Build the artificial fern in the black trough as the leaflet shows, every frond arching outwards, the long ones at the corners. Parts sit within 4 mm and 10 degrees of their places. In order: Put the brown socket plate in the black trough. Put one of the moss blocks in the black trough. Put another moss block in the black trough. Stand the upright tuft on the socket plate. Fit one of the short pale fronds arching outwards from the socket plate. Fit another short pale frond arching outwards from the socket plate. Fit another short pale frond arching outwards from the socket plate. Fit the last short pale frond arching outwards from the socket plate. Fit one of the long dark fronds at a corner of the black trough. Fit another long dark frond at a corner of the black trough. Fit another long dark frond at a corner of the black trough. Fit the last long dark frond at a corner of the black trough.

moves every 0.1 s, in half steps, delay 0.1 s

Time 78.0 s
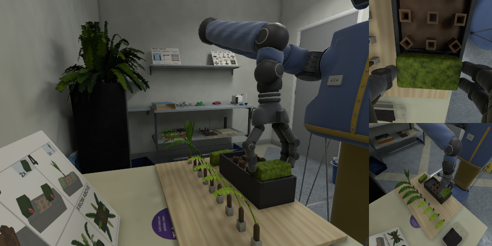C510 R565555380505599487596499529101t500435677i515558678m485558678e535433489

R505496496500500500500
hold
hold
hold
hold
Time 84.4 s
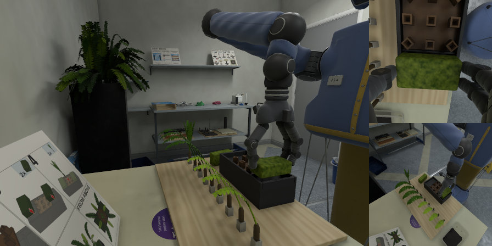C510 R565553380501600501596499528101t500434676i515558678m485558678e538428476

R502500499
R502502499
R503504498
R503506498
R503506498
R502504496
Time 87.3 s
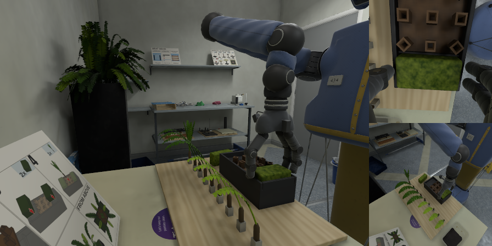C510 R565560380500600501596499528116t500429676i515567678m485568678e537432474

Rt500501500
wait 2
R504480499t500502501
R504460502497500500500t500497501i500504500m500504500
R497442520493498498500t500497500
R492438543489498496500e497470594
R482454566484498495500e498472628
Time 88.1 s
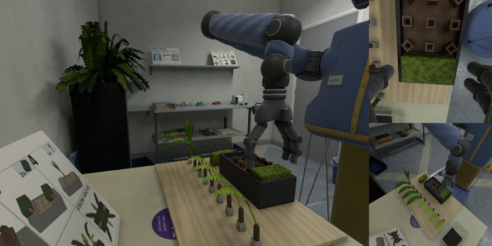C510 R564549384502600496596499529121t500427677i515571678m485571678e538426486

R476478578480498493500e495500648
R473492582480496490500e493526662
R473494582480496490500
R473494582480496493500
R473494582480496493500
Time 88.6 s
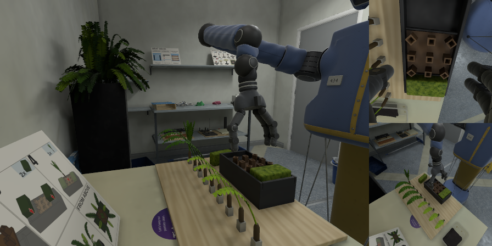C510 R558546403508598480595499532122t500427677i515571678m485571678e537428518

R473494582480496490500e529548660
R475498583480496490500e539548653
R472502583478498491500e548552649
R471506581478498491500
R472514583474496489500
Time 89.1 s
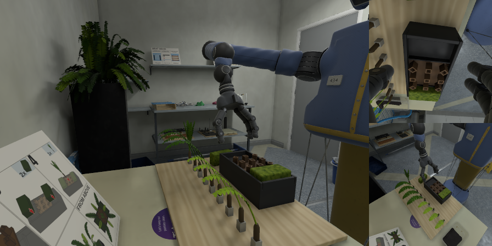C510 R551546425516591462594498535122t500427677i515571678m485571678e546440559

R469526585472494489500
R465538588470494487500e572578621
R464552586468496487500e574576607
R465560581465496486500e568574589
R469562575468494487500
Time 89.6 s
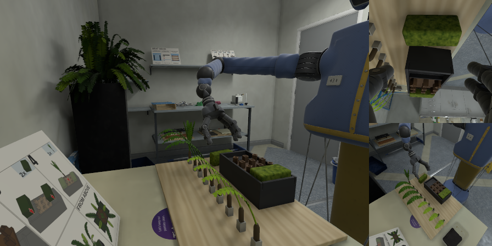C510 R542555447528575440591498541122t500427677i515571678m485571678e564459592

R472556563472496489500
R479544545478498491500
R487528532486498495500
R495514516492498499500
R498506507
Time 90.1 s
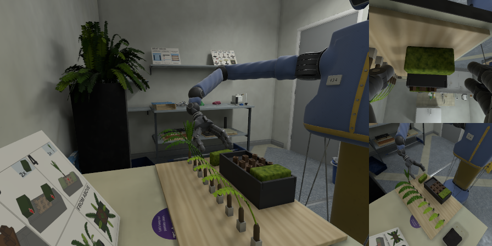C510 R536567461536558427590500544122t500427677i515571678m485571678e574472603

hold
hold
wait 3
R503496498499500498500
hold
hold
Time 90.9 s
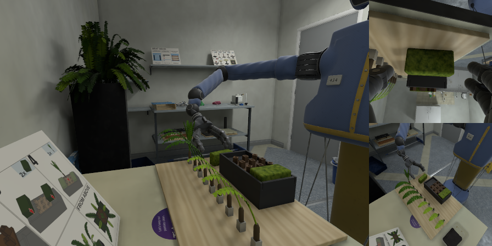C510 R536567461536557426590500544122t500427677i515571678m485571678e574473604

R510508483
R516516468
R520522460
R519522461
R518522467501502502500
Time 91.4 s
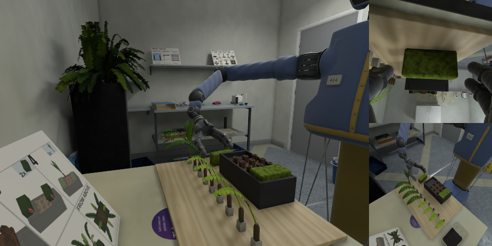C510 R538571456537557426590500545122t500427677i515571678m485571678e571475601

R514516472e485504486
Re491498492
R505500494
hold
Rt500507500i500497500m500496500
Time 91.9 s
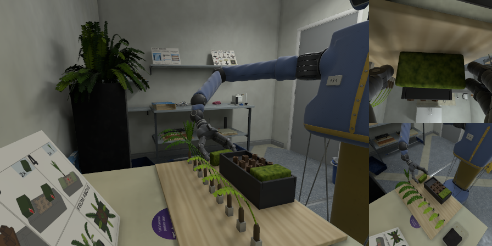C510 R540575450536557426590500544122t500427677i515571678m485571678e568476598

Rt500515500i500489500m500488500
Rt500513500i500489500
Rt500507500i500489500m500488500
Rt500494500i500501500m500499500
Rt500500501i500498500m500496500
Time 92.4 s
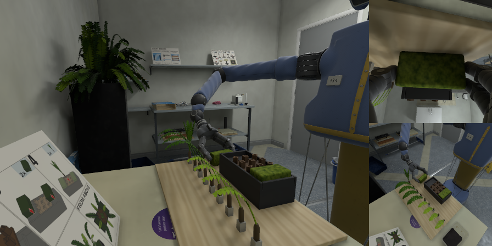C510 R540575450536557426590500544103t500437677i515562678m485562678e568476598

Rt500507501i500496500m500494500
Rt500510501i500492501m500492501
Rt500513500i500489500m500488500
Ri500489500m500487500
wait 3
R502490499507500502500
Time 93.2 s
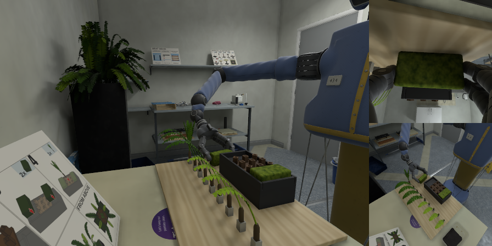C510 R540575450536557426590500544101t500436677i515560678m485560678e568476598

R504482499514500505500
R506476498522502509500
R506474498531504512500
R508478497542504516500
R508484497549504519500
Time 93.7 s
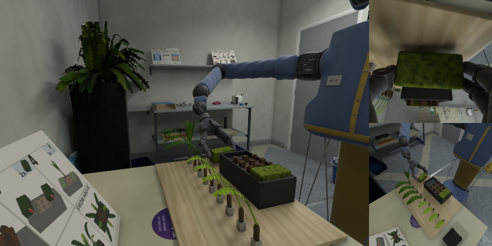C510 R541571451530572438591499542101t500436677i515560678m485560678e567470596

R506486498553504521500e444428417
R509488498554504520500e436420400
R509490498554504520500
R508496497554504520500e431438370
R509500496551502519500e434452360
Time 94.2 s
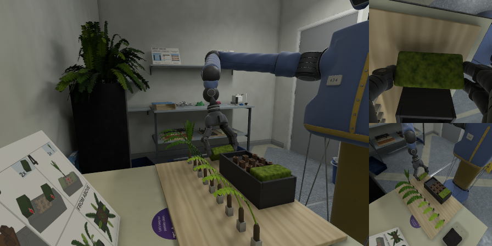C510 R542570452511597481593496535101t500436677i515560678m485560678e549449569

R510502493549502519500e440454348
R510504493546504518500
R510506493546504518500
R508508494545502517500
R508510494545502517500
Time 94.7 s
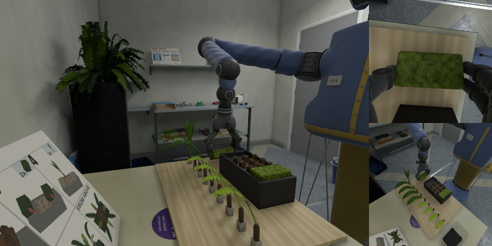C510 R543571452497599517595497531101t500436677i515560678m485560678e538440538

R508510494545504517500e479488327
R510510493541504515500e493482326
R508508494535504514500e507474338
R506504495526502511500e515474369
R505502496518500507500e515478406
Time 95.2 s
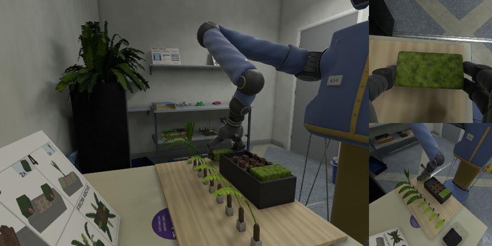C510 R544574452486585550596499527101t500436677i515560678m485560678e535433488

R504500499511500504500e512486439
R502500499507500502500e509490461
R502498499e506492478
hold
hold
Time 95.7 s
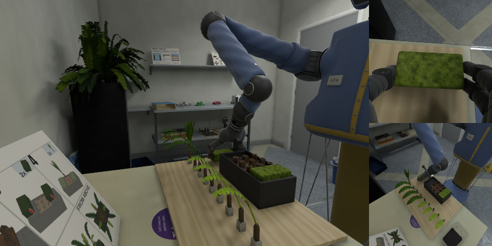C510 R544574452485582555596500527101t500436677i515560678m485560678e537430479

hold
hold
hold
R503498500
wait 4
R502502499e504496489
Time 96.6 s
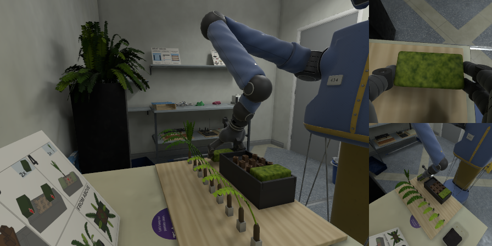C510 R544575452485582555596500527101t500436677i515560678m485560678e537429479

R502506499e507492482
R503506498e509488478
R502504499e509486481
R502504499e509488481
R503504500e506490485
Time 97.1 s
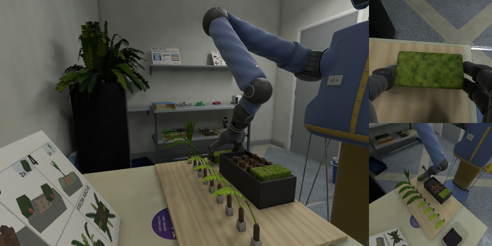C510 R544577452485582555596499527101t500436677i515560678m485560678e539426474

hold
R502498499
hold
hold
hold
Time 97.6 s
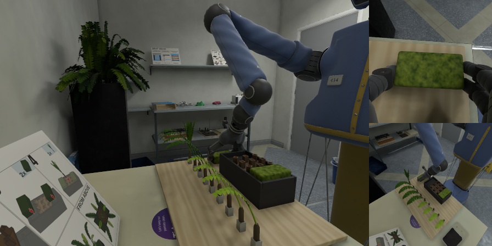C510 R544577452485582555596499527101t500436677i515560678m485560678e540425472

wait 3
Rt500507500i500495500m500494500
Rt500501500i500499500m500499500
Rt500499500i500501500m500501500
Rt500498500i500503500m500503500
Rt500497500i500504500m500504500
Rt500494500i500507500m500508500
Ri500507500m500510500
Rt500497500m500509500
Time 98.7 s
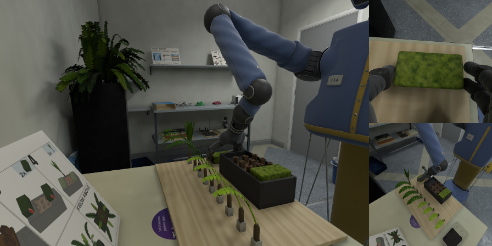C510 R544577452485582555596499527113t500430677i515566678m485566678e540425472

Rm500503500
Rm500499500
R502496499497500500500
R503494500492500499500
R501492504485500496500
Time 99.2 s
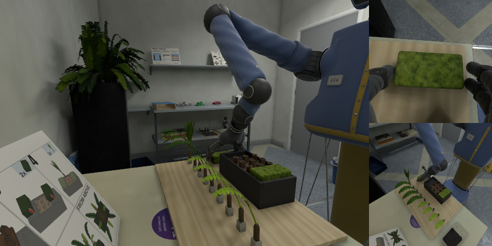C510 R544577452485583553596500527119t500429677i515569678m485570678e540424475

R500488507475500493500
R500486507468500491500e496474630
R500484507464500489500e505472641
R500484507462500489500e508484656
R498484507462500489500e511500669
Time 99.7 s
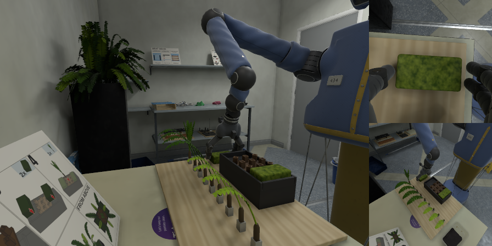C510 R544575454491595531596500528119t500429677i515569678m485570678e540419499

R499484508462500489500
R500486507466500491500e516536663
R501490504472500493500e511556639
R501494502484500495500e505558601
R501496502490500497500e504546566
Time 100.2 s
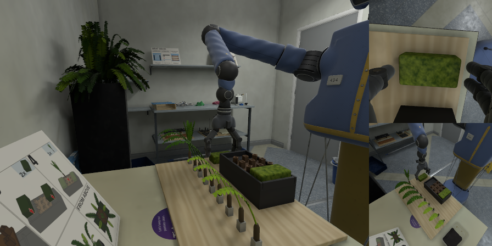C510 R544572455499600503596500528119t500429677i515569678m485570678e544424538

hold
hold
R503506498500502500500e495526514
R503512498t500504500i500497500m500496500e492538516
R502510499t500512500i500489500m500488500
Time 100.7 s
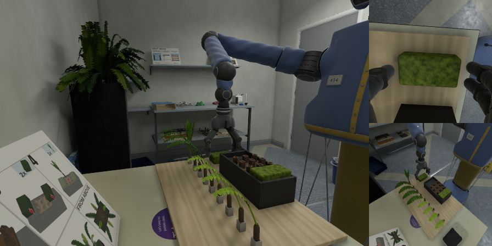C510 R544573455500600500596500527118t500429677i515569678m485570678e544430547

R502502499500500500500i500489500m500488500
Rt500508500i500489500m500489500
Rt500496500i500499500m500499500
Rt500502500i500497500m500497500
Rt500508500i500494500m500494500
Rt500511500m500493500
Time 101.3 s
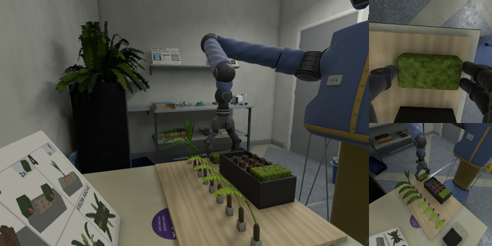C510 R544574455500600500596500527102t500436677i515560678m485560678e543433547

Rt500514500i500489500m500489500
Rm500488500
hold
Ri500489500
Rt500514500
R502494499
R502480496e502514516
R504460492e503518525
R506434491
R506412485
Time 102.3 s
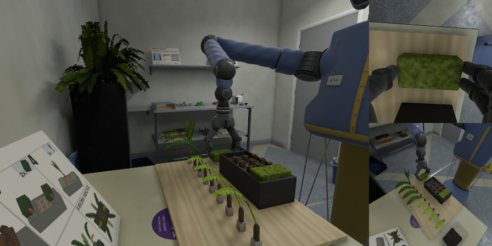C510 R544569454500600500596500527101t500436676i515560678m485560678e545433551

R509402468
R516408451e510444470
R522438426e495454436
R527470405e481474410
R529492399e473492400
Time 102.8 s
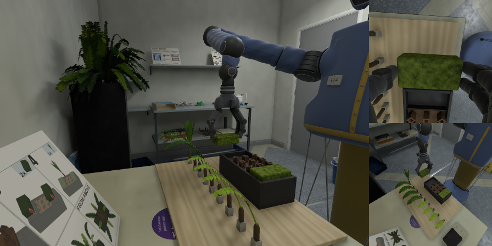C510 R548548441500600500596500527101t500436676i515560678m485560678e545421538

R527500405e478500409
R523506431e484506432
R517508453
R511508472
R506510485
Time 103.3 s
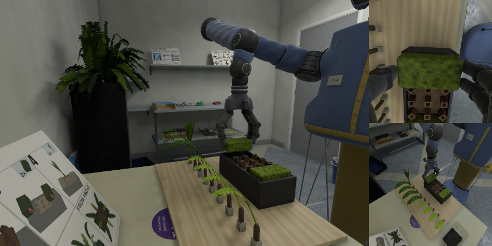C510 R552550423500600501596500527101t500436676i515560678m485560678e541420521

R504508492
R504504495
hold
hold
hold
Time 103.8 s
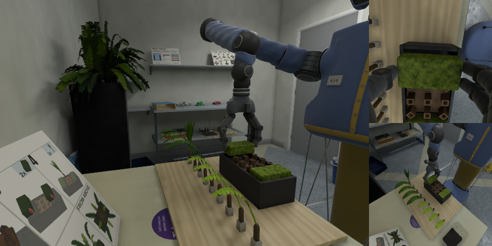C510 R553552421500600500596500527101t500436676i515560678m485560678e540422518

R502500499
R502502499
R501504502
R501504502
R503506500
R503506498
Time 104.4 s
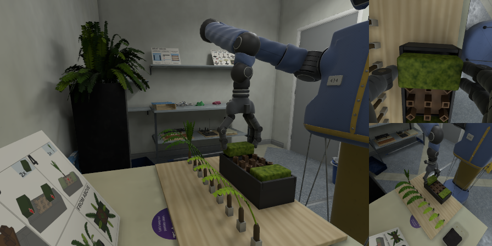C510 R553553421500600500596500527101t500436676i515560678m485560678e540423519

R503504498
R503504500
R501504502
R501506502
R503508500
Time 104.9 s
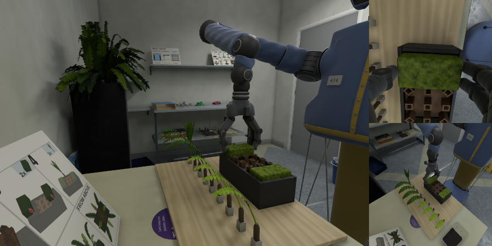C510 R553555421500600500596500527101t500436676i515560678m485560678e539425518

R503510498
R503508498
R502508499
R502508499
R503508498
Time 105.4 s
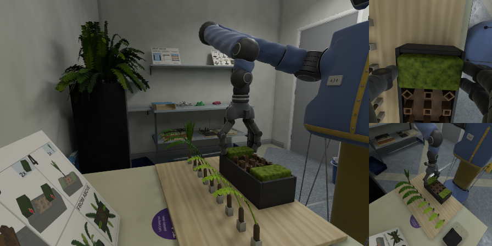C510 R553558421500600500596500527101t500436676i515560678m485560678e538427518

R504506499
hold
hold
R502498499
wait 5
Rt500507500i500495500m500494500
Rt500499500i500499500m500499500
Rt500499500i500502500m500502500
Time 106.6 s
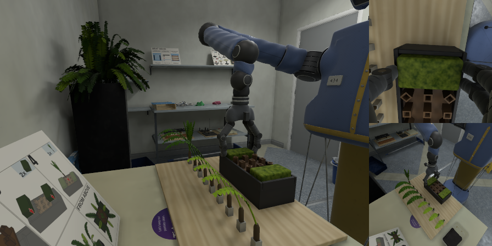C510 R553559421500600500596500527101t500436676i515559678m485560678e538428518

Rt500498500i500503500m500503500
Rt500497500i500504500m500504500
Rt500495500i500507500m500507500
Rt500497500
Rt500499500i500503500m500503500
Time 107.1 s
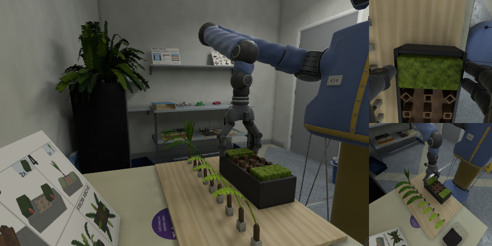C510 R553559421500600500596500527113t500430676i515566678m485566678e538428518

Rt500501500
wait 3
R502480499
R502460499
R497434502500496500500
R488416507502492499500t500505500i500496500m500495500
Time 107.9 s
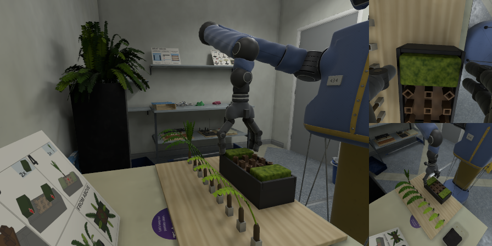C510 R553556421500600500596500527114t500431676i515567678m485567678e539425519

R467410517502484499500t500512500i500488500m500488500e530448540
R449416528500476500500i500488500m500487500e533450548
R431428538500468500500t500508500i500488500m500488500
R422440543501464502500t500504500i500488500m500488500
R416450545501462502500t500504500i500488500m500488500
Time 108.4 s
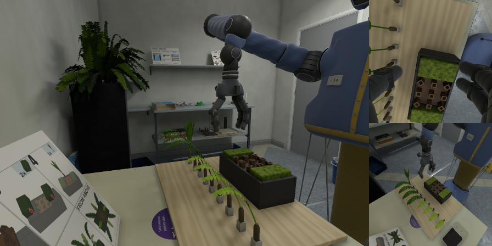C510 R542534428500600500590500544090t500442676i515555678m485554678e546413530

R416454545501460502500t500506500i500495500m500495500
R413466547501458502500t500509500i500495500m500495500e517486530
R414478549501458502500t500501500i500498500m500499500e512492523
R419494545501462502500t500504500i500494500m500494500e506500518
R431504538501466502500t500505500i500498500m500498500
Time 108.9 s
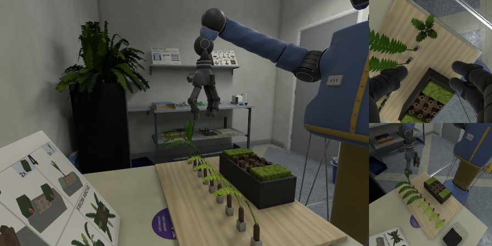C510 R519525441501600500567500574071t500451676i515544678m485544678e552409540

R449508528501474502500t500505500
R464506519502482503500t500501500
R478502511501490504500t500504500i500497500m500497500
R492500506500494503500t500502500i500501500m500501500
Rt500504500i500498500m500498500
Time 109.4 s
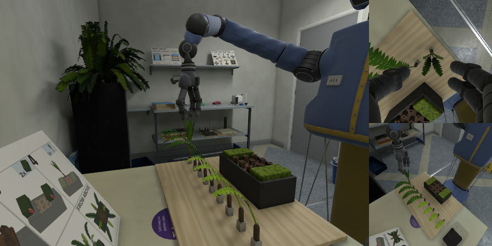C510 R505527448500600500549500587062t500456676i515541678m485540678e552410543

R502498499t500501500i500501500m500501500
Rm500501500
Rt500499500
R503500498t500501500i500499500m500499500
R504512499t500504500i500497500m500497500
